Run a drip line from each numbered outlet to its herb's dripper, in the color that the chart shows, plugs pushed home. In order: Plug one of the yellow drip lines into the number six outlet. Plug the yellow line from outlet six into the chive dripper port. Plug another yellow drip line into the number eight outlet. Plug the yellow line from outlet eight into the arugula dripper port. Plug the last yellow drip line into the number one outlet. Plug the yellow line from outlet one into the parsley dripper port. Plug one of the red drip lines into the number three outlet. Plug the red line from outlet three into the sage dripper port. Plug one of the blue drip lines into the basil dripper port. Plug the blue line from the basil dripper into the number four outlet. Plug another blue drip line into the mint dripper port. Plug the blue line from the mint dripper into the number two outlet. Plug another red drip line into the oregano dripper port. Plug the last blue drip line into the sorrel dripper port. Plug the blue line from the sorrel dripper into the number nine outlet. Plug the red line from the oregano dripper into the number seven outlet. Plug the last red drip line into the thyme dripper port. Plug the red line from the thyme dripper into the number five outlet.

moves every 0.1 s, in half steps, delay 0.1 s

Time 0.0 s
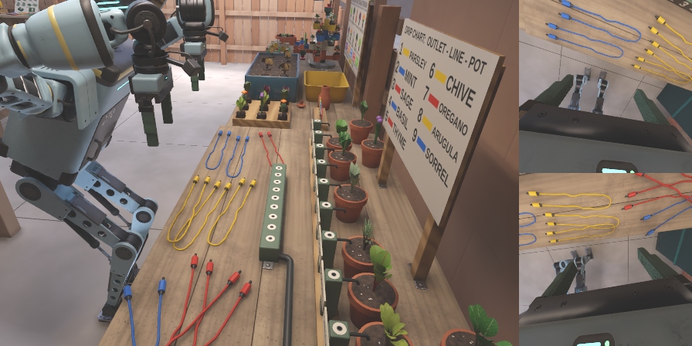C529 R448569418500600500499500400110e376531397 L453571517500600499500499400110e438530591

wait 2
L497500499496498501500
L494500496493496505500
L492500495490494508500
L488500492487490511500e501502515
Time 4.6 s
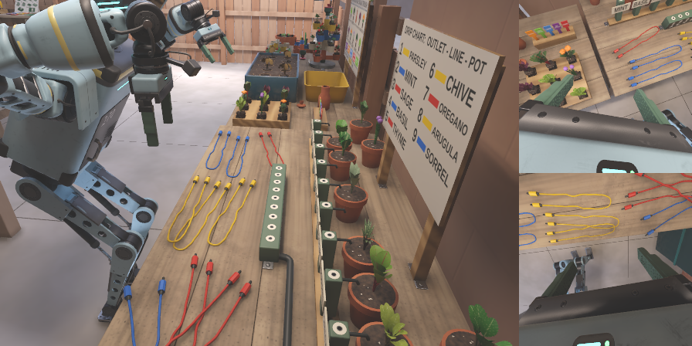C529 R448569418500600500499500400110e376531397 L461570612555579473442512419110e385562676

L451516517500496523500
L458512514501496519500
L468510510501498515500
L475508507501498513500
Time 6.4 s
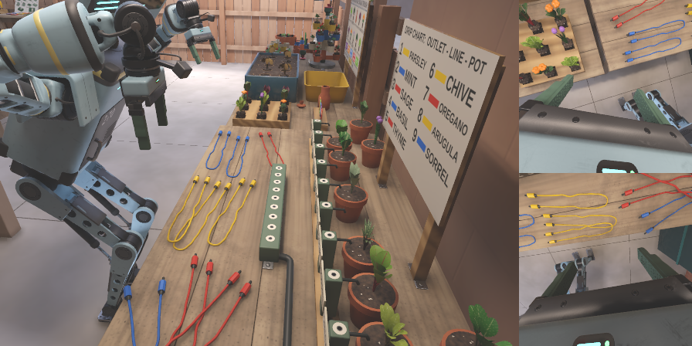C529 R445570415502600501496501400110e372533395 L447574617538589475444500417110e379563678

R482506486505506496500e477520490
R482510487503504497500e476524488
R482512487505504496500e479526489
R483512489507504497500e478532487
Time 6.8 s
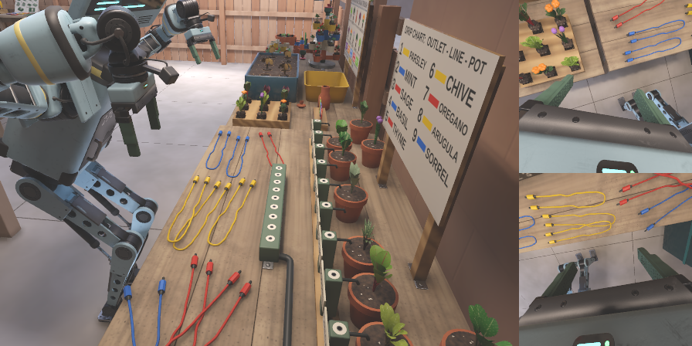C529 R441572412505600505492505400110e367538393 L447574617538589474444500417110e379563678

R485514493507502497500e482534487
R486516497507502495500e485534489
R488518502507500495500e488536490
R491518505507498497500
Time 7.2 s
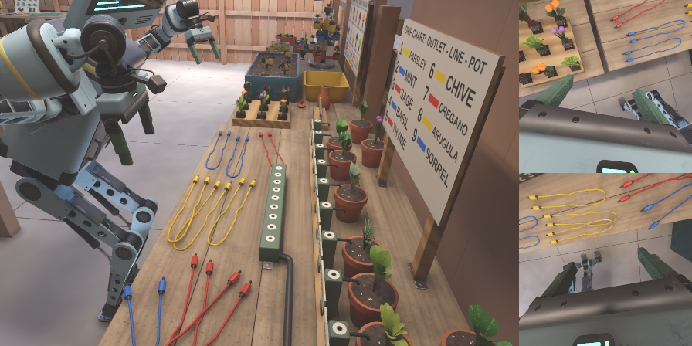C529 R437575411508599511490511401110e362546390 L447574617538589474444500417110e379563678

R495518508507498497500
R499518513507496495500e503542490 L500500500
R501518519507494495500e507544491
R505516524507494495500e512540493
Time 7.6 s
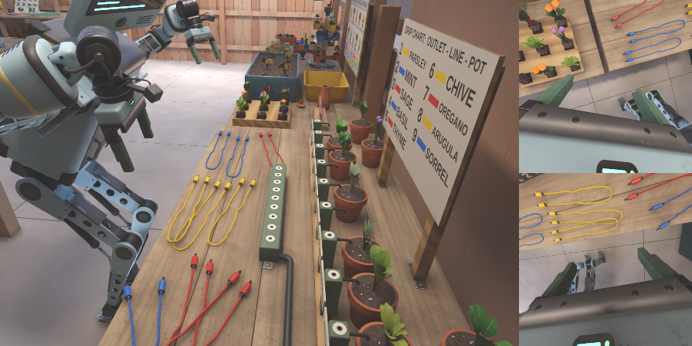C529 R436579413511598516493517402110e361555388 L447574617538589475444500417110e379563678

R509514529505492496500e517540494
R510510532502490495500e524534495
R511508534502488495500e525528497
R514504535502488495500e530526499
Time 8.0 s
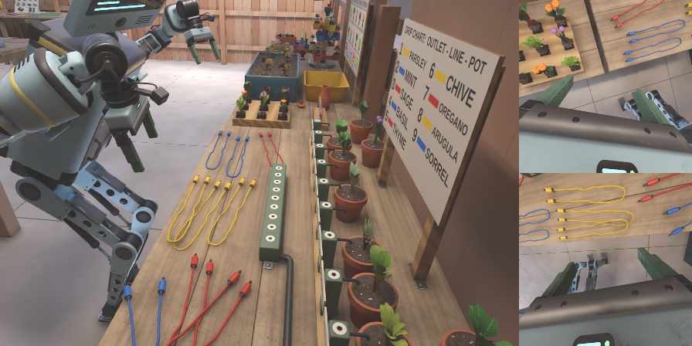C529 R438582420514597520500521402110e365563387 L447574617538589475444500417110e379563678

R514502537500486496500e532526500
R513498540500486494500e536520504
R514496542497486493500
R513494540495486493500
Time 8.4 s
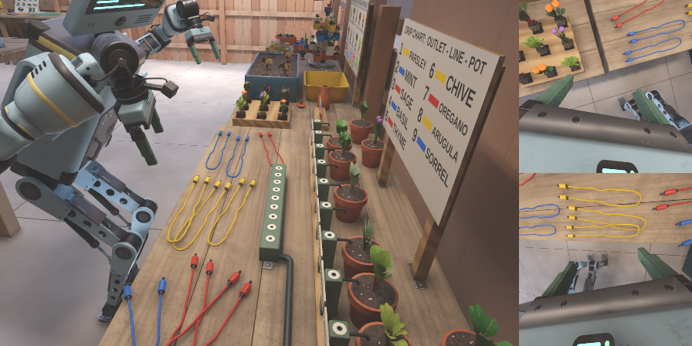C529 R441582428516596522511520403110e372568387 L447574617538589475444500417110e379563678

R512492538496486495500
R512490536493488494500
R509488535493488494500e527484505
R508486533493488494500e495440498 Le501504497
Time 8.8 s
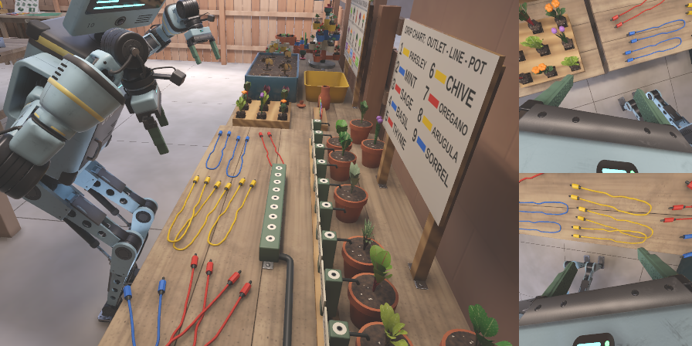C529 R444580436518596519522515404110e385575389 L447574617538589475444500417110e379563678

R506484532493490492500e500450500
R506486532491488493500e512466504 Le497498499
R506488526492490495500e518480508
R503488520494492496500e515486507
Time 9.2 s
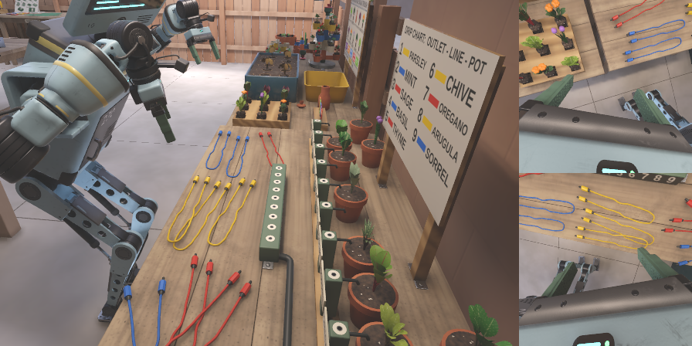C529 R445578443521597515530508405110e387566389 L447574617538589475444500417110e379563678

R503490518494494496500e515486507
R501492515494494496500e510488505
R502492512494496496500
R502494510495496498500
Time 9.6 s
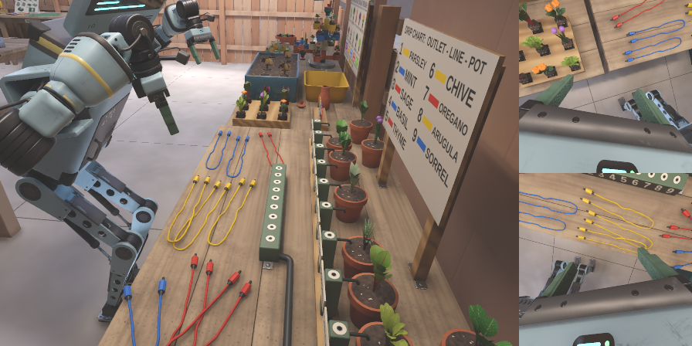C529 R446575446524596512535503406110e390563391 L447574617538589475444500417110e379563678

R501496508497498497500
hold
R501498502
R500498500
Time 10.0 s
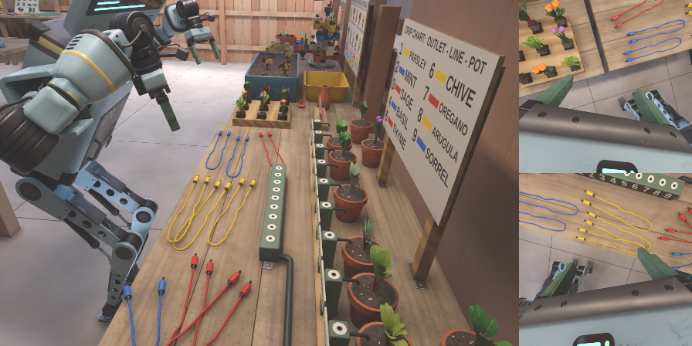C529 R446575448525596510536500407110e392562391 L447574617538589475444500417110e379563678

hold
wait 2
B500498500
B500494499
B501490498
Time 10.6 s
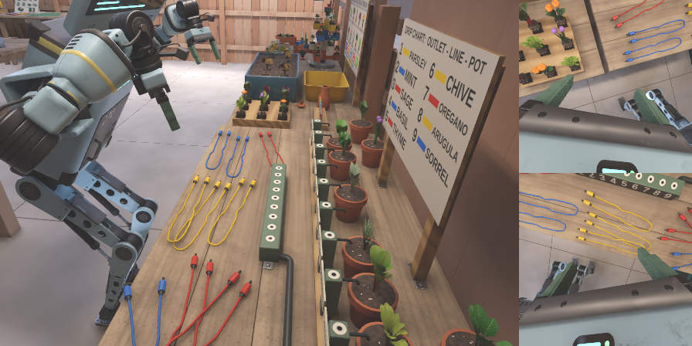C529 R446574448525596510536500407110e392562391 L447574617538589474444500417110e379563677

B502486497
B502483497
B501480497
B502477496
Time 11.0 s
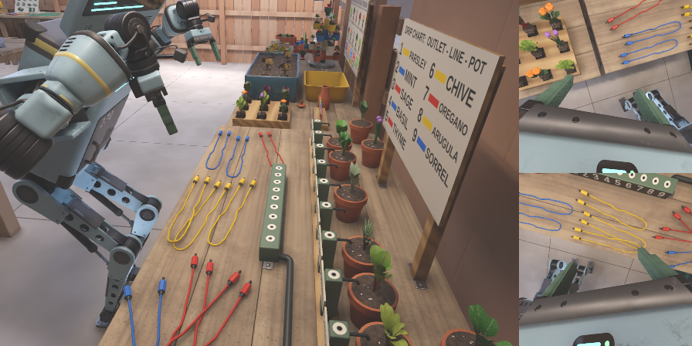C529 R446574441525596510535500406110e391562385 L449574610538589474444500417110e381563671

B502474495
B502471495
B503468495
B503466495
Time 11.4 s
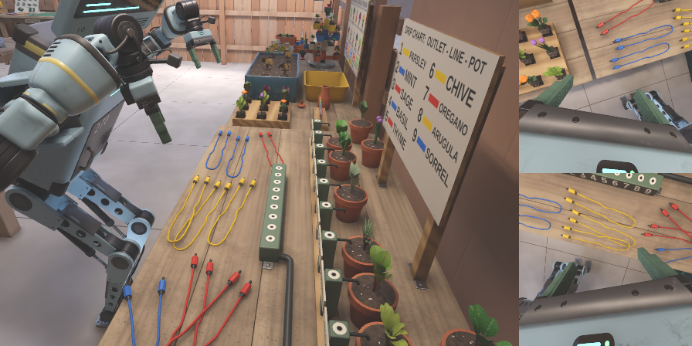C529 R445574428525596509534500406110e390562373 L450574597537589474443500418110e383563660

B503465494
B503464494
B503463493
B503463493
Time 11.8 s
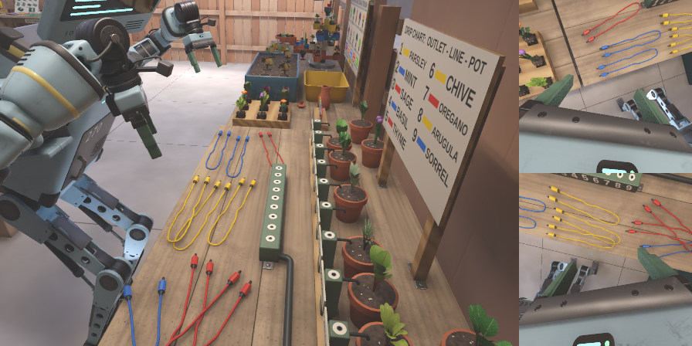C529 R444574411525596509532500405110e388562357 L452574580537589473441500419110e387563643

B503462494
B503462494
B503463494
B503464494
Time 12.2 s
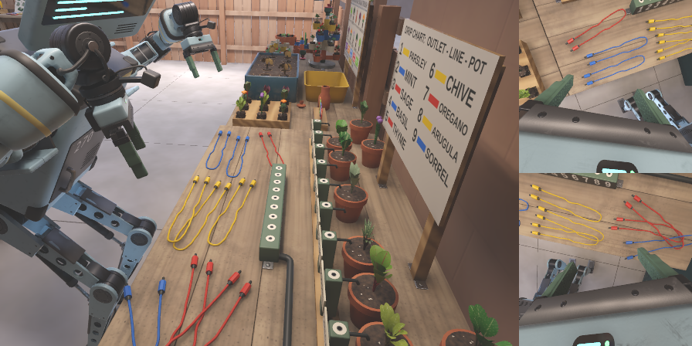C529 R443574392526596508530500405110e386562339 L454574561536589472440500420110e390563626

B502466494
B502468494
B503469494
B503471495
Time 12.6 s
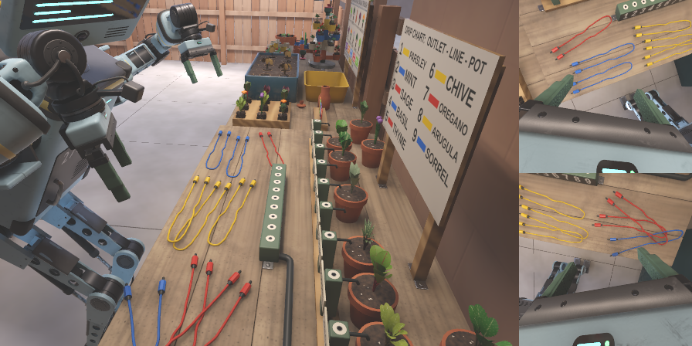C529 R442574377526596508529500404110e383562323 L456574545536589472438500421110e393563609

B502474496
B502478496
B501481497
B501484497
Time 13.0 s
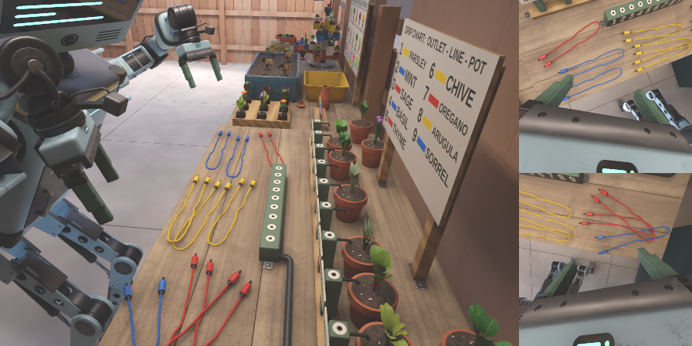C529 R440575363526596508527500404110e381562311 L457574531535589471437500422110e395563597

B501488498
B501491498
B501495499
hold
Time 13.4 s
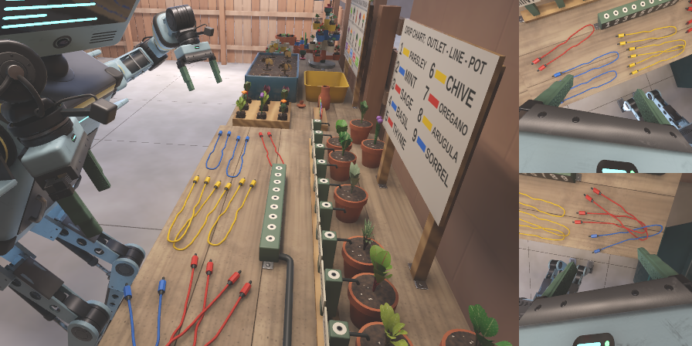C529 R439574355526596507527500404110e380562305 L457574523535589471437500423110e396563591

hold
hold
hold
hold
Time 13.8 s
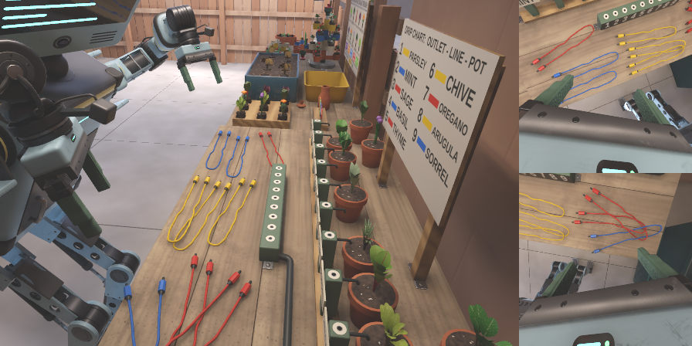C529 R439574355526596507527500404110e380562304 L457574523535589471436500423110e396563591

R500500500502498499494 L505506492506504500497
R500500500501496497479 L511516485512508498490
R501502497502494495500 L519528471521514498500
R501502497503492492478 L525538460529518497490
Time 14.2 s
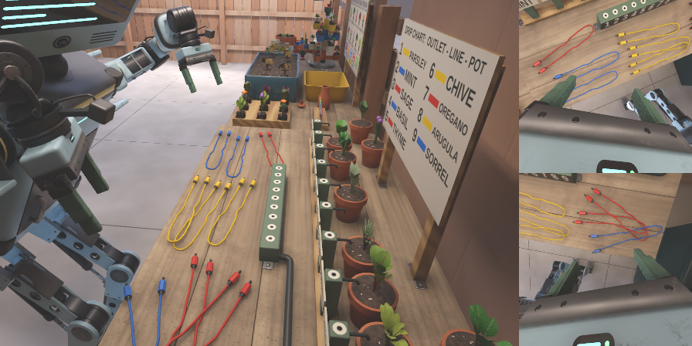C529 R439574355527596508528500404090e379562304 L459576522535590474434504425100e399562590

R500502496505490490500 L534550449538524498500
R499502496504486488472 L540556442544528498489
R499502496504486488500 L545560438547530499500
R501500497504488488478 L543560439546530502490e603482416
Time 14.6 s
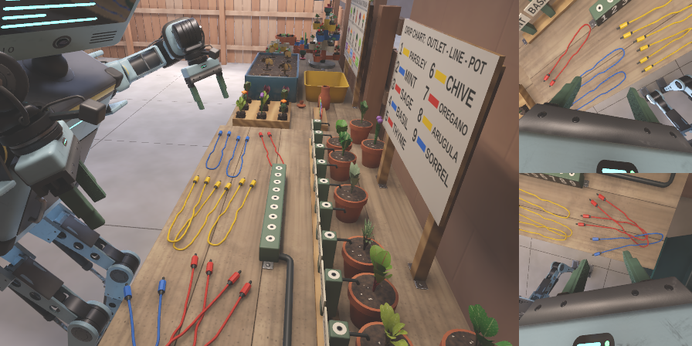C529 R439575354533594513536501407054e373564303 L466586511533594494422523442079e417558580

R501500497505488490500 L542560437545530506500e597482405
R499500498503490490494 L542558437546530508489
R499502498502494493500 L540560437545530511500e579488388
R499502498502496495500 L541558439545528513490e566474381
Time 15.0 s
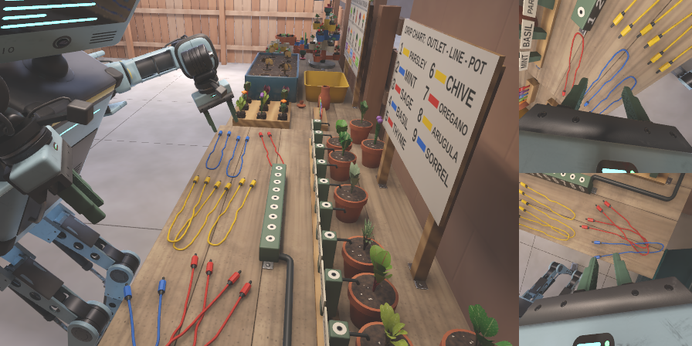C529 R439575354539590519544500410027e367565302 L476600497530593520410535472057e439555560

R500500500 L543558439544528515500e553464370
L543558439544528520490e545480361
L541558439543526522500e536498358
L540558442541524523493e524512360
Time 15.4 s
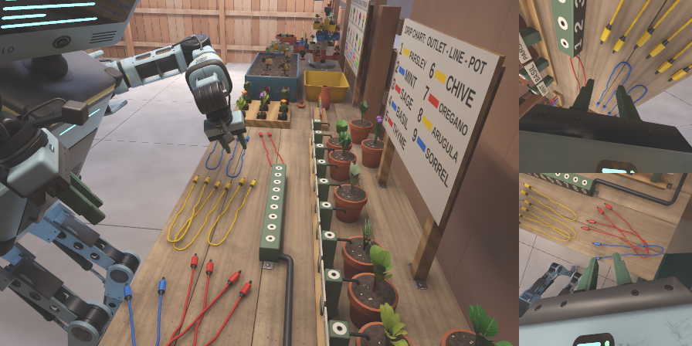C529 R439575354541589520545500411027e365565302 L485613484525585545404527504037e452550531

L534552449536522521500e514528379
L527544458529518519497e507538401
L521532471520512514500
L513522482514508510500
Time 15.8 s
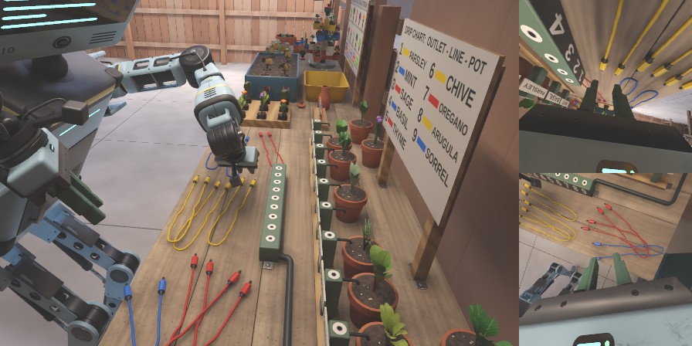C529 R439575354541589521545500411027e365565302 L493624472521574564403506525027e456556504

L506512493
hold
hold
hold
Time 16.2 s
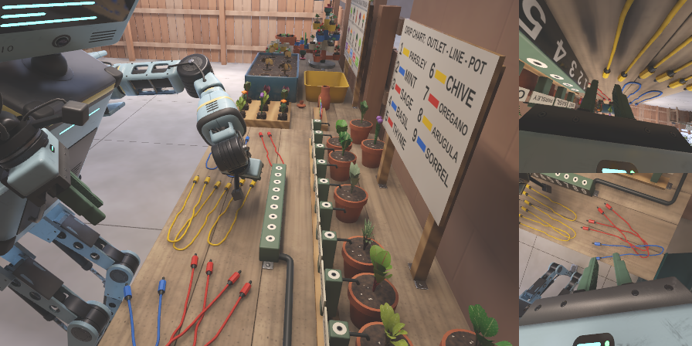C529 R439575354541589521545500411027e365565302 L495627470520570568404500528027e455559498

L503508507
L504516516
L507528525500498500500
L509534529
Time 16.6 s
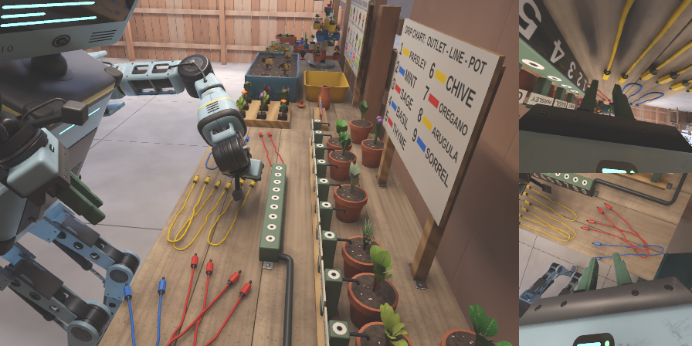C529 R439575354541589521545500411027e365565302 L495629472520571568404500528027e456560499

L508534521
L504528509
L501518504
L500512500
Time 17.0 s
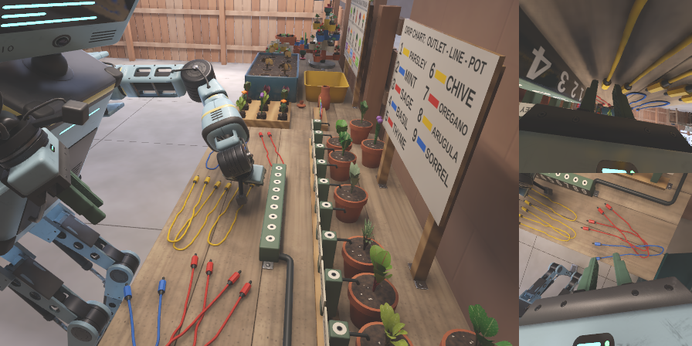C529 R439575354541589521545500411027e365565302 L496636476520571568404500527027e456564501

hold
hold
L500508500498500501473
hold
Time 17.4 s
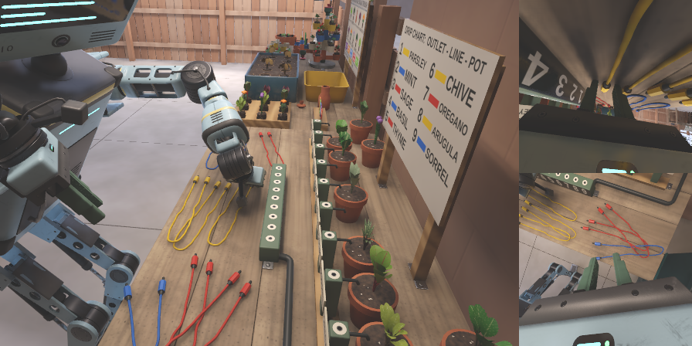C529 R439575354541589521545500411027e365565302 L497637476520570568404500527027e456565501

hold
hold
hold
hold
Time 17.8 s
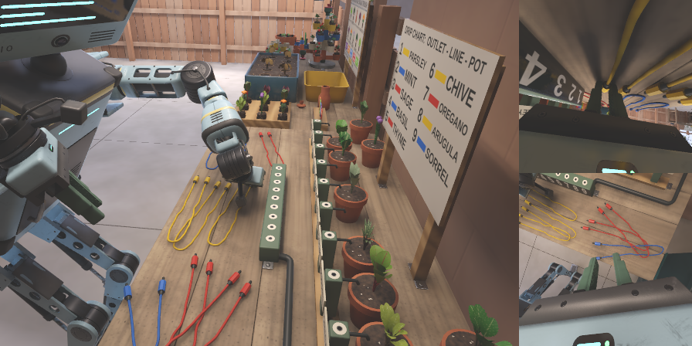C529 R439575354541589521545500411027e365565302 L496637476519570568404500527013e456565501

L504496499
L504486499497500497500
L502468495495494491500
L498458488490490485500e497466510
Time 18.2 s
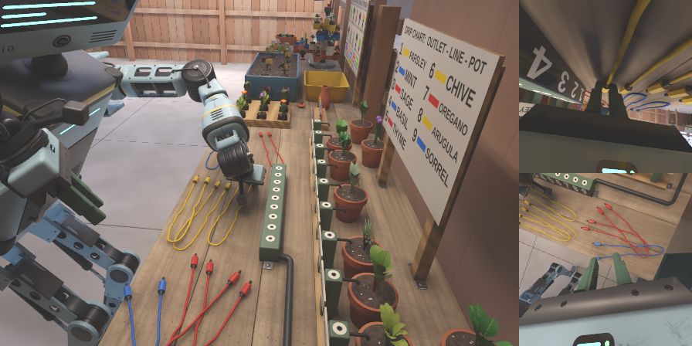C529 R439575354541589521545500411027e365565302 L497636476520571568404501527013e456564502

L498456479481484473500e497462514
L501460474474478465500e496468519
L502464471468474461500e497472520
L499468468465472460500
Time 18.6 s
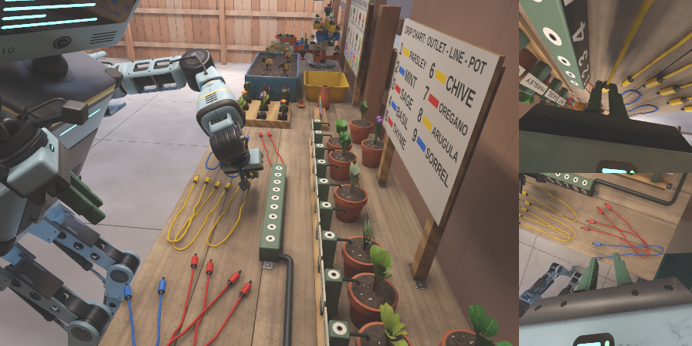C529 R439575354541589521545500411027e365565302 L497626472526575560404523514013e456557505

L500470466463472460500
L500476466462472463500
L500478461461472466500
L500480460460470468500
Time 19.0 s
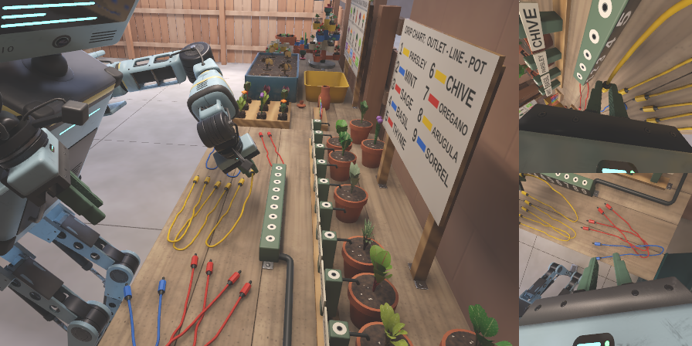C529 R439575354541589521545500411027e365565302 L497619464540580544418553479013e455553509

L499480458458470469500
L499482458457472471500e498494507
L499482458454472475500
L499482458453470477500
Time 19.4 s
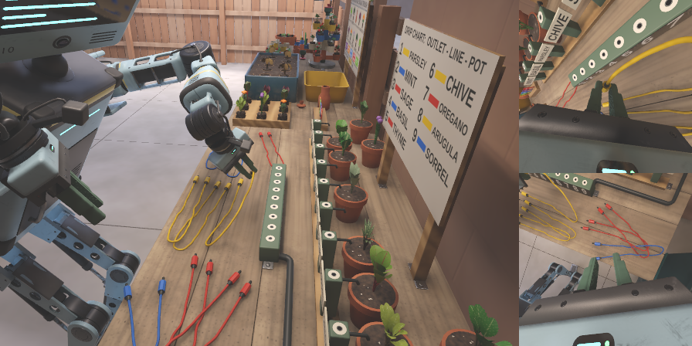C529 R439575354541589521545500411027e365565302 L496615454551581528439557445013e455552511

L501482457453470477500
L501482457452470480500
L499482458450472483500
L499482458449472485500e502512506
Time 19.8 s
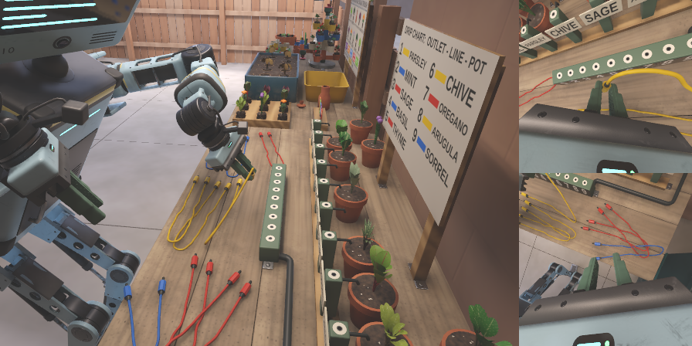C529 R439575354541589521545500411027e365565302 L496611445559580512464539415013e455554513

L503486458450474487500e502512506
L513490461453476490500
L530504467463482493500
L546522476474488495500
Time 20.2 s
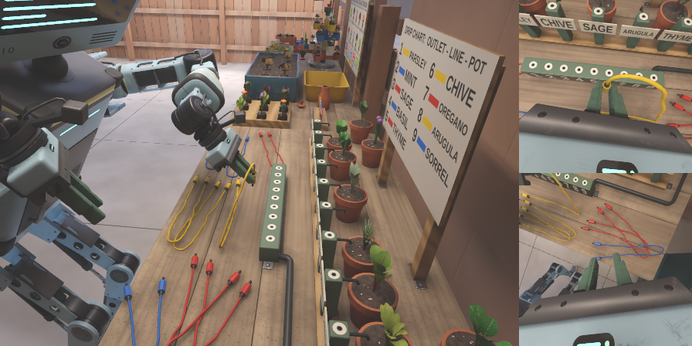C529 R439575354541589521545500411027e365565302 L499608436566575496485508402013e456557514

L552534484486494497500
L550538490
L535530495e501514487
L516518498
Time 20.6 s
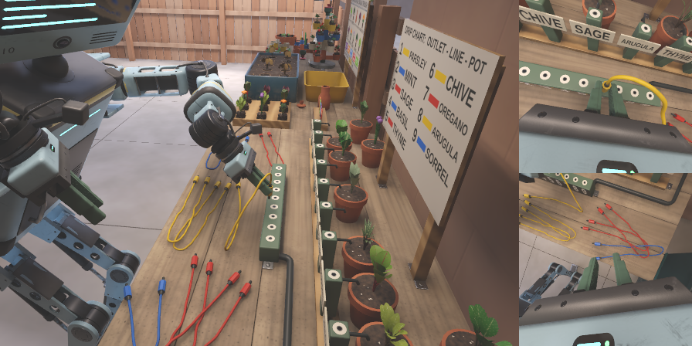C529 R439575354541589521545500411027e365565302 L508615433568573492489500401013e457565512

L506508500
L503506501
hold
hold
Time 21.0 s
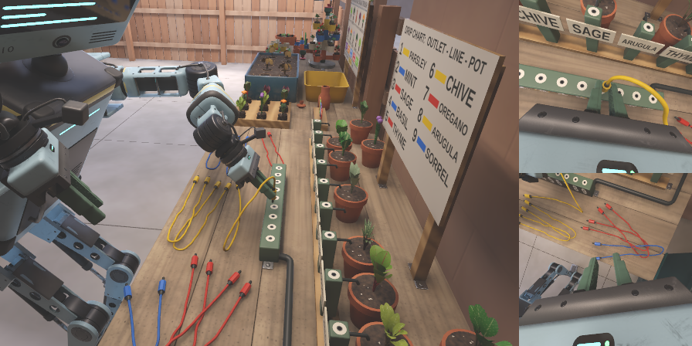C529 R439575354541589521545500411027e365565302 L511617433568573492489500401013e457566511

hold
hold
hold
L503506501499498496500
L503512503500498494500
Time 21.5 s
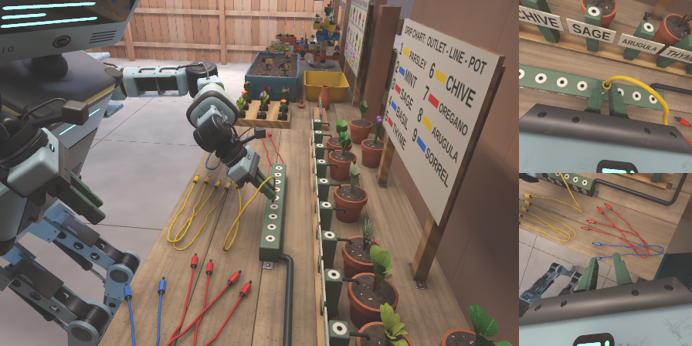C529 R439575354541589521545500411027e365565302 L511617433568573492489500401013e457566511

L503518503500500494500
L503522503
L503526501499500498500
L503524501
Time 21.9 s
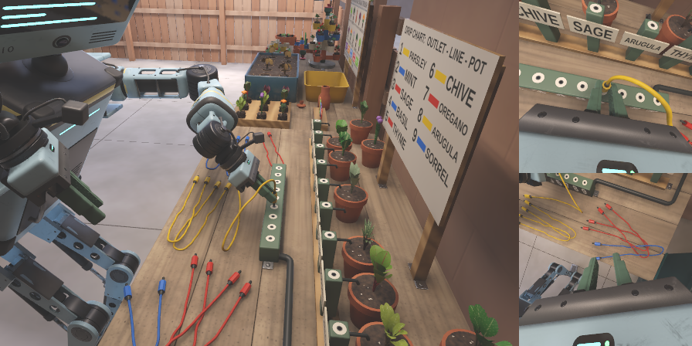C529 R439575354541589521545500411027e365565302 L512621433571570492489500401013e457568511

L502526499
L504530499
L504534500
L504532500
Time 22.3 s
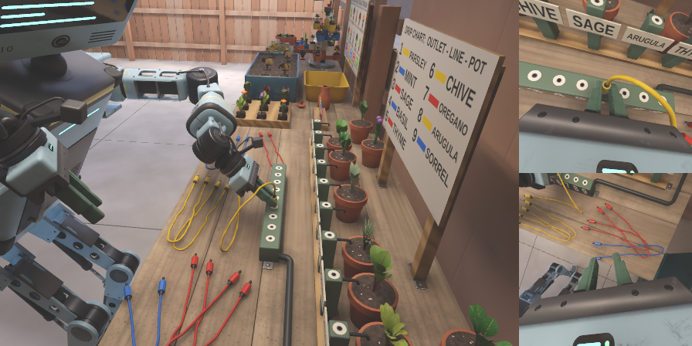C529 R439575354541589521545500411027e365565302 L512623433572569492490500401013e457571511

hold
hold
L502520499e500498496
L500512500
